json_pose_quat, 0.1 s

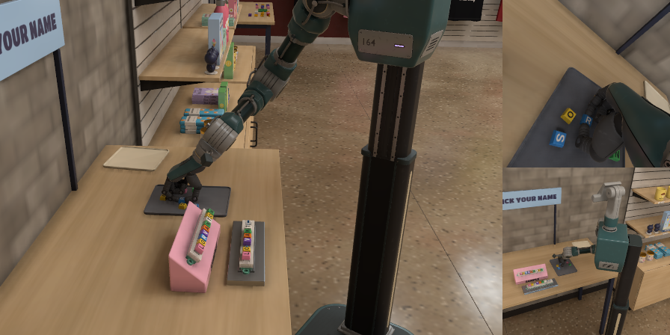R 375 -404 1, 0 0 -100, 48 -88 0, 5, tips 18 32 106, 18 60 108, 7 43 72, -10 40 64, -21 39 58. Base. Camera 1329 456 678, -76 -51 -41, -56 83 2
{"arm": {"position": [0.375, -0.404, 0.001], "rotation": [0.000, 0.969, 0.249, 0.000], "gripper": 0.005, "thumb": [0.018, 0.032, 0.106], "index": [0.018, 0.060, 0.108], "middle": [0.007, 0.043, 0.072], "ring": [-0.010, 0.040, 0.064], "little": [-0.021, 0.039, 0.058]}, "base": [0.000, 0.000, 0.000]}

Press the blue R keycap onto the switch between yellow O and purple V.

{"arm": {"gripper": 0.000, "thumb": [0.020, 0.055, 0.092], "index": [0.022, 0.039, 0.094], "middle": [0.007, 0.043, 0.069], "ring": [-0.010, 0.040, 0.061], "little": [-0.020, 0.040, 0.055]}}
